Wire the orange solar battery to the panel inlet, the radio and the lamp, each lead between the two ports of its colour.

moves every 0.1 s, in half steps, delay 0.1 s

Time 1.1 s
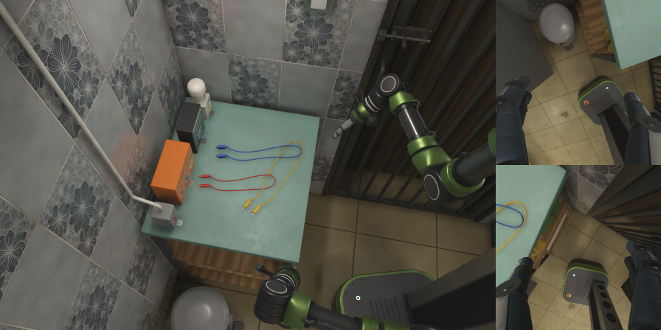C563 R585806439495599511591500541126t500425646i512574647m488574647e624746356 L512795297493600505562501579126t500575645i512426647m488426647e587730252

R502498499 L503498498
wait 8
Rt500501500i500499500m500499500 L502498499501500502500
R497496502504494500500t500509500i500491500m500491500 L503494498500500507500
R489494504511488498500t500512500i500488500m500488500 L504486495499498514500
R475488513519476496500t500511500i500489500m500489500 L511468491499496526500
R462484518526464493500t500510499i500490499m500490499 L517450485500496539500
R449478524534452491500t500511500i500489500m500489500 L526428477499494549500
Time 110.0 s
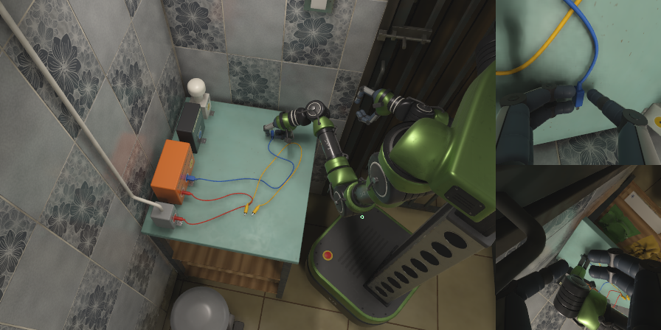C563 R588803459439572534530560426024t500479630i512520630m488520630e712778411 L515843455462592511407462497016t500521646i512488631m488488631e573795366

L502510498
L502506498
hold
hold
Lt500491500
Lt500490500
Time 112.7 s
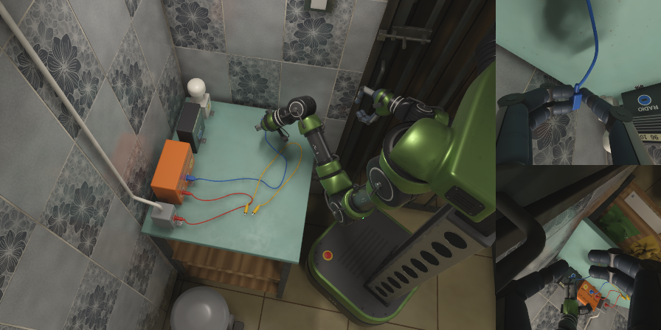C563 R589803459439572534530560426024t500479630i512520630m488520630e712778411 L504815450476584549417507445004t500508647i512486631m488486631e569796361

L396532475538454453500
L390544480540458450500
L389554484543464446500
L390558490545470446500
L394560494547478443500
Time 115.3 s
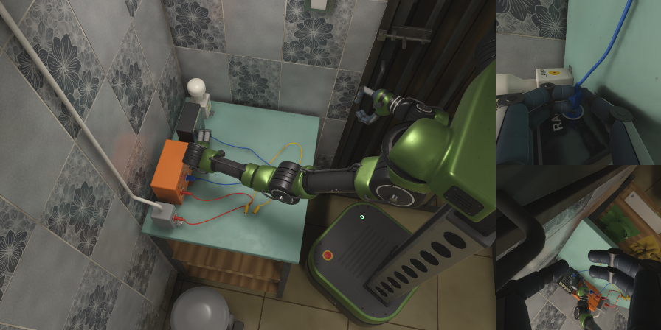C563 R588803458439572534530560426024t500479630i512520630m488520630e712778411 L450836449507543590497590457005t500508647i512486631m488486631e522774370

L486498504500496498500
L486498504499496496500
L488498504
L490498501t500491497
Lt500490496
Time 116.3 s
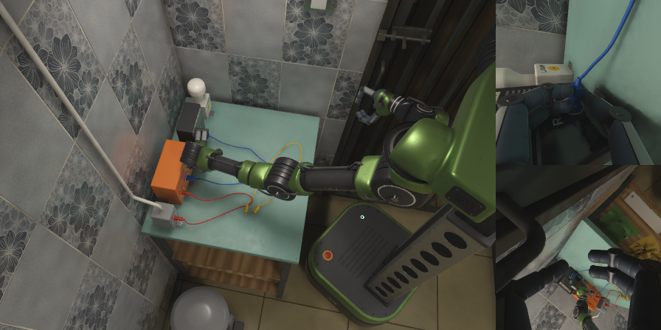C563 R589803458439572534530560426024t500479630i512520630m488520630e712778411 L448836450505543590499590456004t500507648i512486631m488485632e518770372

hold
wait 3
L496496501
L500496498
L506496497
L516494496498500498500
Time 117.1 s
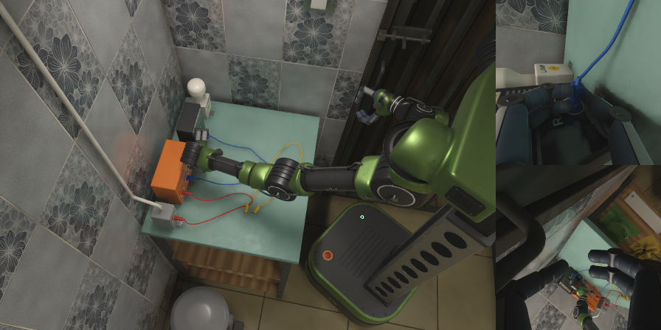C563 R588803458439572534530560426024t500479630i512520630m488520630e712778411 L448836450505544590499590456004t500507648i512486631m488485631e519770371

L531490494493500505500
L547482492486500516500
L565472491476502529500
L578460492467506541500m500503499
L590450494460510550500
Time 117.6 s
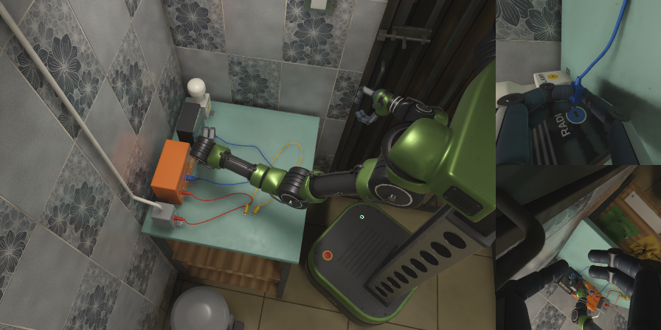C563 R588803458440572534530560426024t500479630i512520630m488520630e712778411 L455834449501552585490585448004t500507648i512486631m488485632e529780369

L596442497457514556500
L603438499457518558500
L607436502457524558500
L610440508459530556500
L612444511460536552500
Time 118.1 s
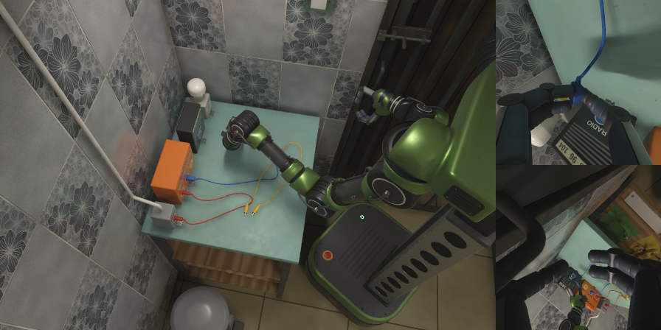C563 R588803459439572534530560426024t500479630i512520630m488520630e712778411 L475822448484573566454554430004t500507648i512486631m488485632e552791366

L611454518462542549500
L608462520464548547500
L600478523463552543500
L592494524463554541500
L582512525461554537500
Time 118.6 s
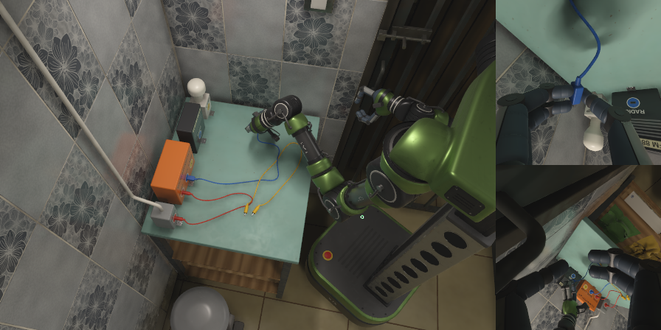C563 R588803459439572534530560426024t500479630i512520630m488520630e712778411 L497815451476582551420513441004t500507648i512486631m488485632e565795363

L572530525460554535500
L559550522456552534500
L547570520454550530500
L534584516451544529500
L526590513451538525500
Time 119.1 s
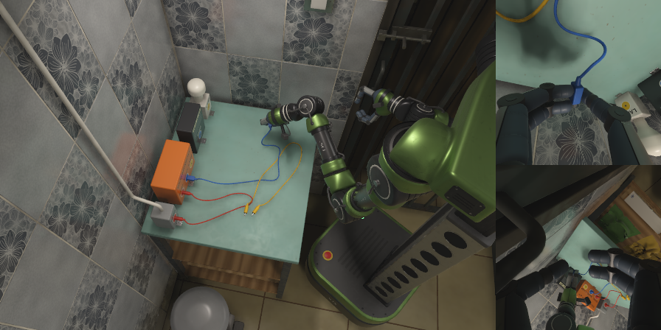C563 R588803459439572534530560426024t500479630i512520630m488520630e712778411 L511824456471589534405478477004t500507648i512486631m488485632e572796362

L517588510456524520500
L511580507464510515500
L504562503475494509500
L502544500487486506500
L500526498494484503500
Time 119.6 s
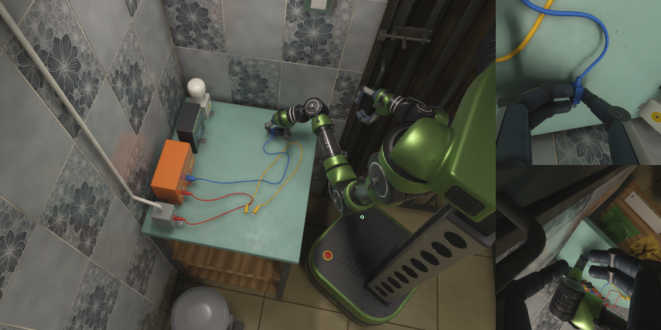C563 R588803459439572534530560426024t500479630i512520630m488520630e712778411 L513841458462592512407463496004t500507648i512486631m488485632e572794367

L500516498498486500500
hold
hold
hold
hold
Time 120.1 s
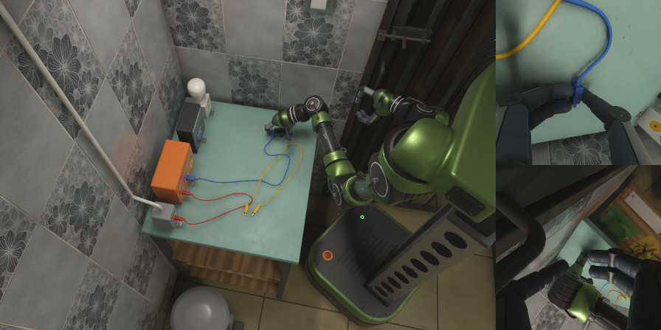C563 R589803458439572534530560426024t500479630i512520630m488520630e712778411 L513843458461592508408461489004t500507648i512486631m488485632e571793372

Lt500508499i500501500m500501500
Lt500506498m500501500
Lt500506498i500500501m500500501
Lt500509500i500499500m500499500
Lt500508502
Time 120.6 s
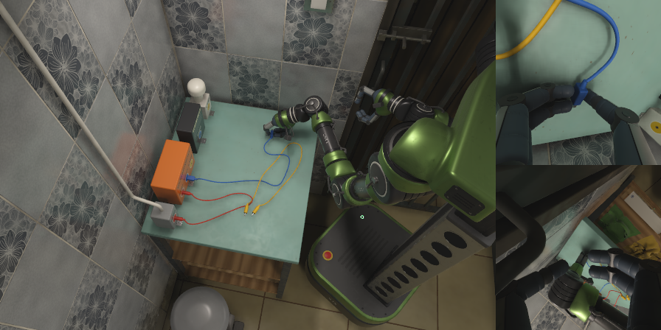C563 R588803459439572534530560426024t500479630i512520630m488520630e712778411 L513844458461592508408462490010t500513646i512486632m488485632e571793372

Lt500506501
hold
Lt500501499
hold
Lt500501499
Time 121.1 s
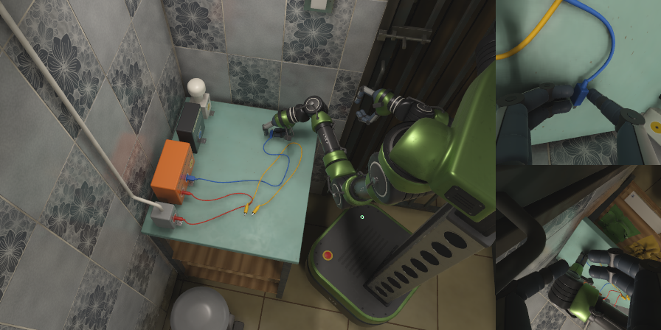C563 R588803459439572534530560426024t500479630i512520630m488520630e712778411 L513844458461592508408462490018t500520647i512485631m488484632e571793372

hold
hold
L502492498t500516492i500503499m500503499
L501486496t500512483
L501478496500506500500m500503499
L501474494500512500500t500498491i500501500
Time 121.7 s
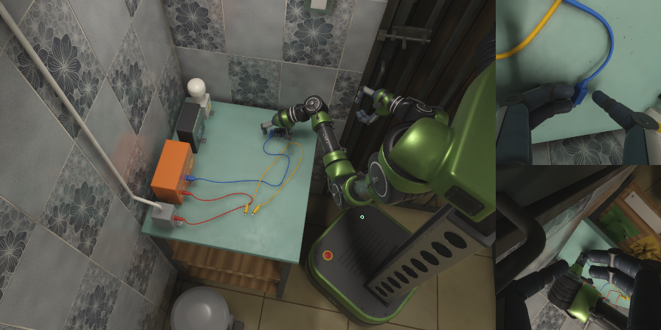C563 R588803459439572534530560426024t500479630i512520630m488520630e712778411 L513843458461592508408462490027t500530639i512487631m488486631e571793371

L501474490500522500500t500492497
L500476488500530500500t500489499
L500480486500534500500t500487499
L500486488502534500500t500488500
L501490490502528500500t500498499i500502499m500503499
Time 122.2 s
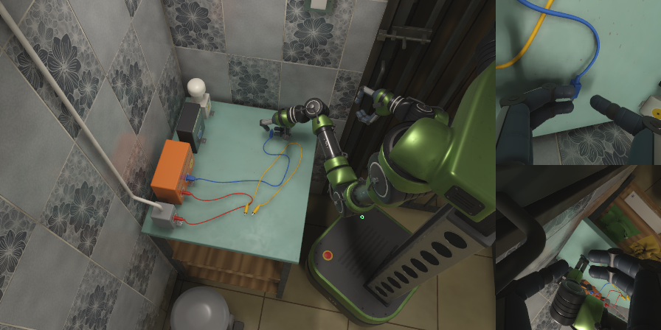C563 R588803459439572534530560426024t500479630i512520630m488520630e712778411 L513838456463592513408462504016t500521629i512488631m488488631e573795365

L501494492502520500500t500498500i500500499m500501500
L499496496500512502500t500497499i500502499m500502499
Lt500492497i500504498m500504498
Lt500499500i500500501m500499500
Lt500500501i500498501m500498501
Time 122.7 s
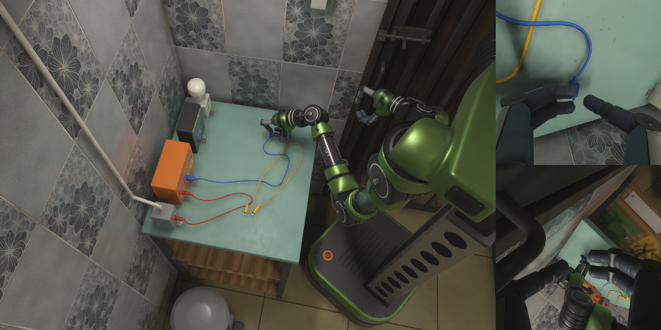C563 R588803459439572534530560426024t500479630i512520630m488520630e712778411 L513837455465592519409462517006t500513628i512490630m488490630e574796359

hold
hold
Lt500494503
Lt500494503
Lt500494503
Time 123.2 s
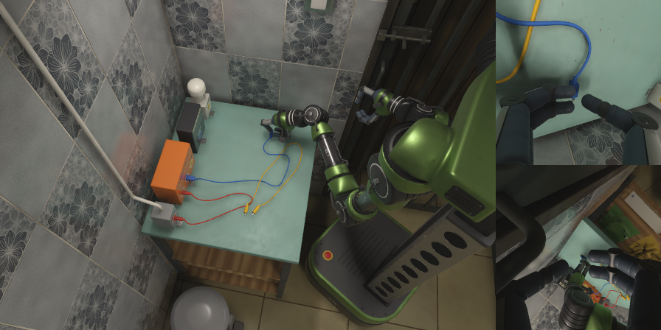C563 R588803459439572534530560426024t500479630i512520630m488520630e712778411 L513837455465592519409462517006t500511631i512488630m488488631e574796359

Lt500499504
Lt500502505
Lt500504505
Lt500505505
Lt500505505
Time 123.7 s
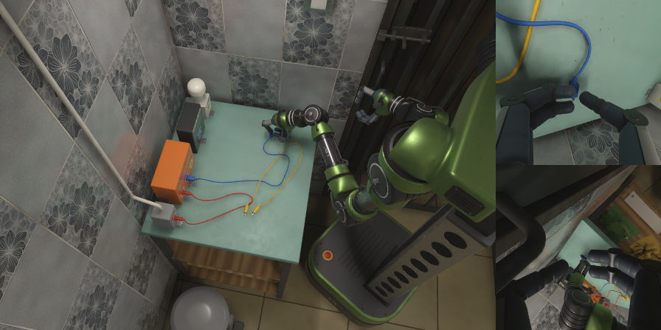C563 R588803459439572534530560426024t500479630i512520630m488520630e712778411 L513837455465592519409462517005t500511637i512488630m488488631e574796359

Lt500505505
Lt500505504
Lt500506504
hold
hold
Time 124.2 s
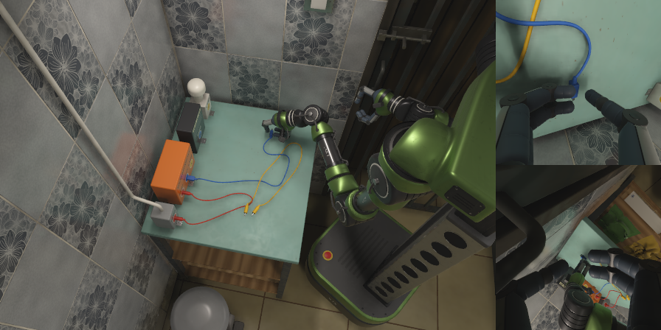C563 R588803459439572534530560426024t500479630i512520630m488520630e712778411 L513837455465592519409462517014t500519644i512488630m488488631e574796359

L500502498498500500500
L500504500494500501500
L500510500490500501500
L502516500488500502500
L502524500488500502500
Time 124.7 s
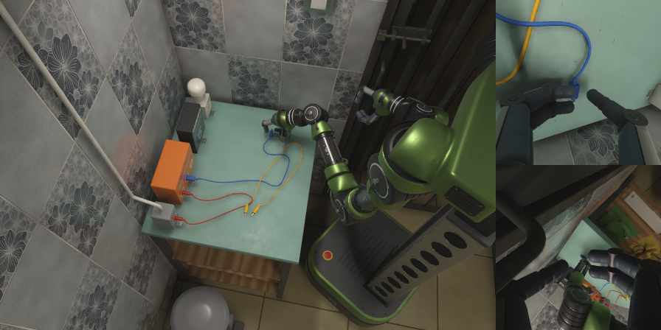C563 R588803459439572534530560426024t500479630i512520630m488520630e712778411 L513838455464592515409462518015t500521645i512488630m488488631e573796360

L500526500
L500524500494500501500
L500520498
L502514498
hold
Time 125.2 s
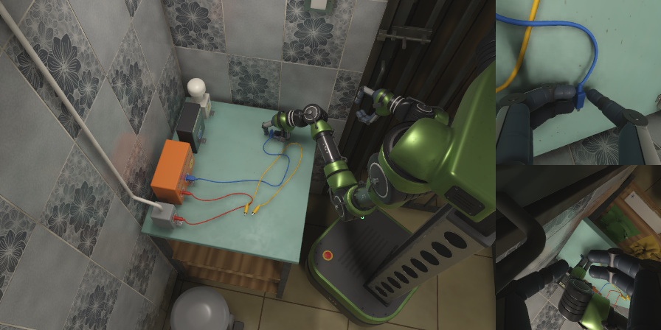C563 R588803459439572534530560426024t500479630i512520630m488520630e712778411 L513843455464593510410462520015t500521645i512488630m488488631e573795363

L502504498
hold
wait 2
L500498500
L498498500
hold
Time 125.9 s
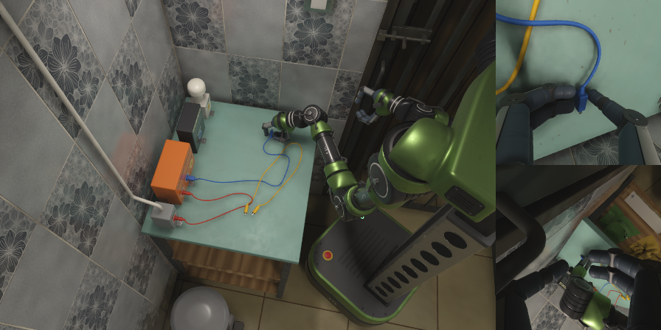C563 R588803459439572534530560426024t500479630i512520630m488520630e712778411 L513844455464593510410462521015t500521645i512488630m488488631e573795363

hold
hold
hold
L500498500
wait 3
Lt500491500
hold
Lt500490500
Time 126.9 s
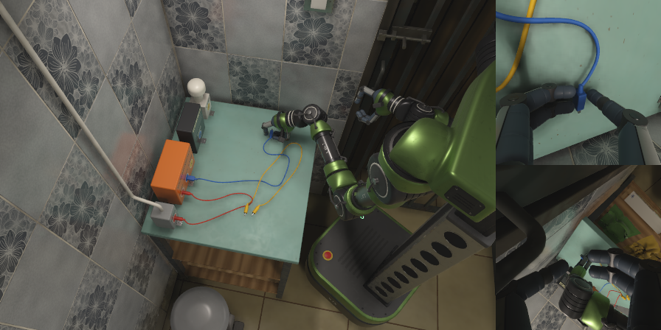C563 R588803459439572534530560426024t500479630i512520630m488520630e712778411 L513844456464593510410462521014t500519645i512488630m488488631e573795363

Lt500493499
Lt500493499
Lt500490498
L502500498t500488497
Lt500486495
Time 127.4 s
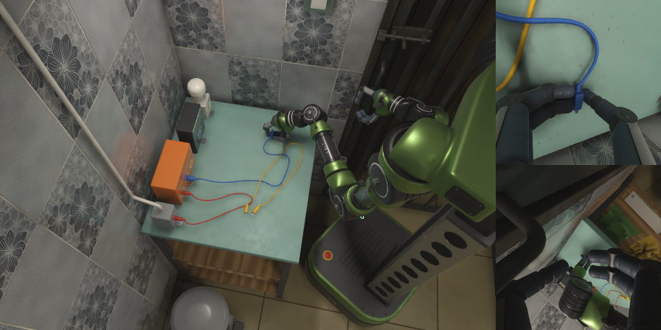C563 R588803459439572534530560426024t500479630i512520630m488520630e712778411 L513844456464593510410462521006t500510646i512487631m488487631e573795363

Lt500486494i500502499
Lt500487493
Lt500489494m500503499
hold
hold
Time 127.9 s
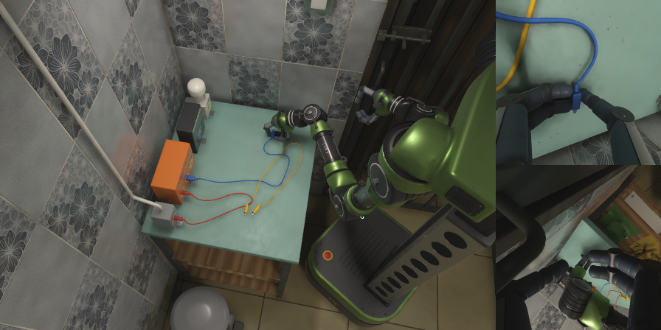C563 R588803459439572534530560426024t500479630i512520630m488520630e712778411 L513843456463592511410462520005t500507645i512484632m488485631e573795363

L502496498
L502488498502498500500
L500468498508496497500
L497448496515492494500
L495428493527484490500
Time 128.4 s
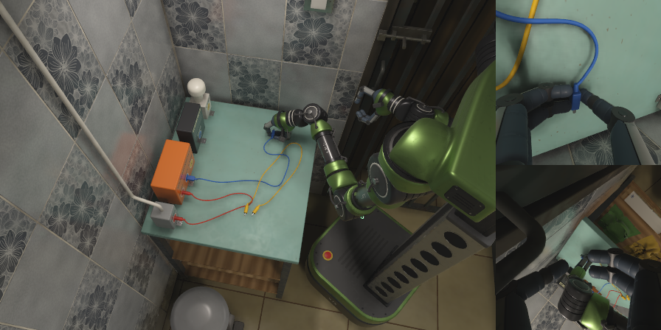C563 R588803459439572534530560426024t500479630i512520630m488520630e712778411 L513842456464593511409462519005t500507645i512484632m488485632e573795363

L493414491536476485500
L488406487546468480500
L482406486551460475500
L475418481551454473500
L467430478549450471500
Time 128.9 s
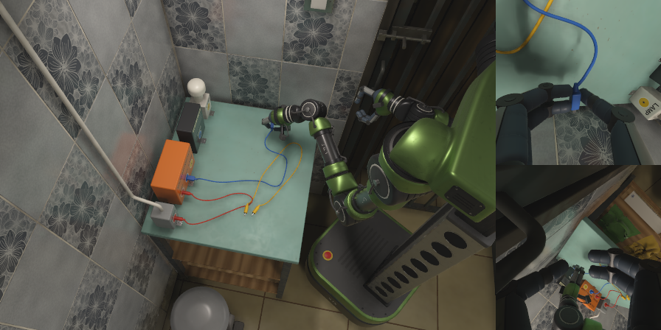C563 R588803459439572534530560426024t500479630i512520630m488520630e712778411 L511825455471591530404471494005t500507645i512484632m488485632e573796359

L456448475544448468500
L446462475542446466500
L436482472539446463500
L426500473537446461500
L418516475537448457500
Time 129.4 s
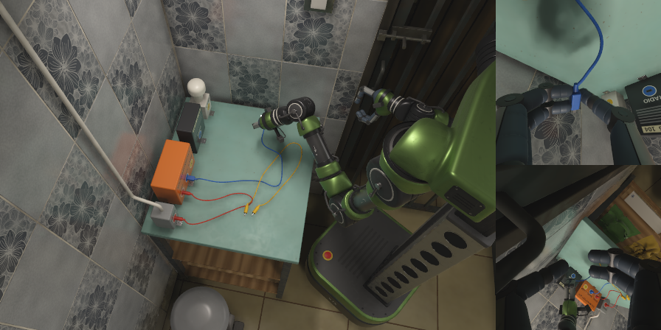C563 R588803459439572534530560426024t500479630i512520630m488520630e712778411 L502814451476584549411502454005t500507645i512484632m488485632e569796360

L412530477536450455500
L407540480536454451500
L403548485538460449500
L401552487539466446500
L402556491543470444500
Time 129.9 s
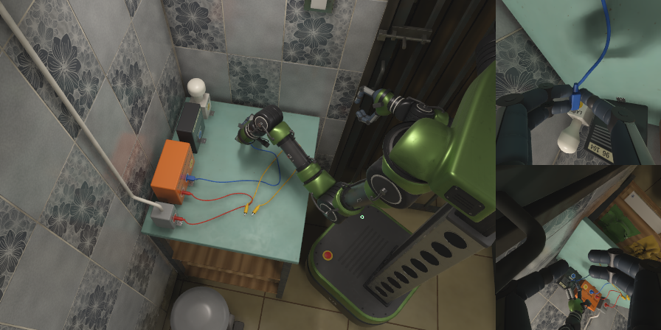C563 R588803459439572534530560426024t500479630i512520630m488520630e712778411 L484820447484576563440543433005t500507645i512484632m488485632e560794363

L404556494545476444500
L407554500545482444500
L417548501541488446500
L430540503538492453500
L448528503530496464500
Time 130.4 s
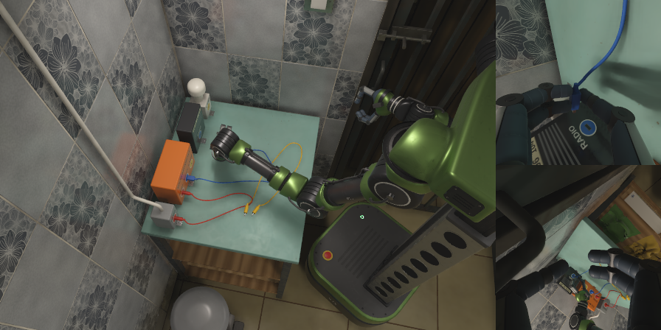C563 R588803458439572534530560426024t500479630i512520630m488520630e712778411 L465832447499556583476580445005t500507645i512484632m488485632e542788365

L466518500521496475500
L482508500512498486500
hold
hold
hold
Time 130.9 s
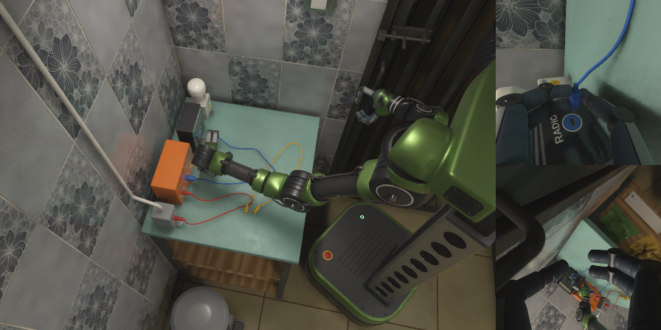C563 R588803458440572534530560426024t500479630i512520630m488520630e712778411 L457836448507542590493591458005t500507645i512484632m488485632e530781367

hold
L498500500502500500500
L492500501508500499500
L484502502514500498500
L478502503518502498500
L474502505516502496500
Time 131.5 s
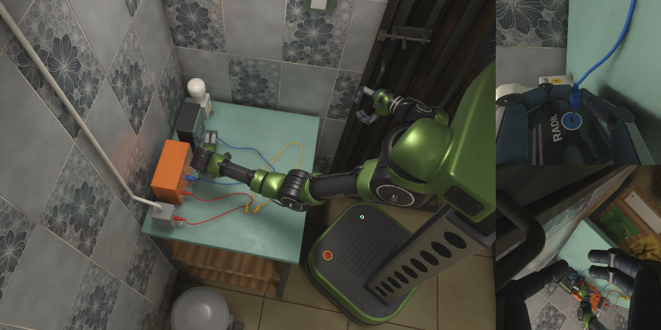C563 R588803458439572534530560426024t500479630i512520630m488520630e712778411 L455836448507538592494592462005t500507645i512484632m488485632e529780367

L474500505514500496500
L478498505
L484498502
L490498501
hold
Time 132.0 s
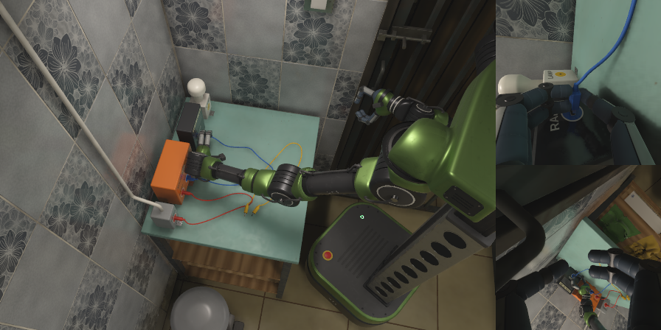C563 R588803458440572534530560426024t500479630i512520630m488520630e712778411 L450837450508531595496595469005t500507645i512484632m488485632e521774368

L498498500
hold
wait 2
L502498500500500498500
L500498500499498496500
L498498500499498494500
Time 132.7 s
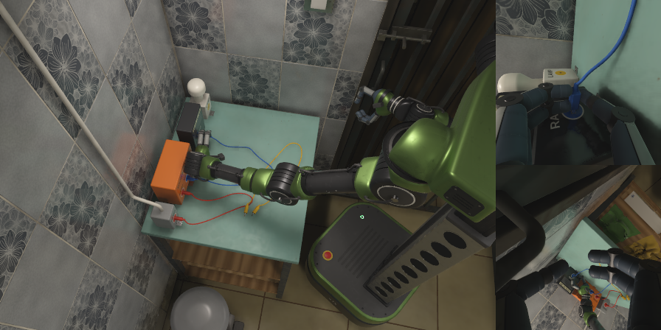C563 R588803458439572534530560426024t500479630i512520630m488520630e712778411 L450837450508531595496595469005t500507645i512484632m488484632e520773369

L496498501
hold
L496498501
hold
hold
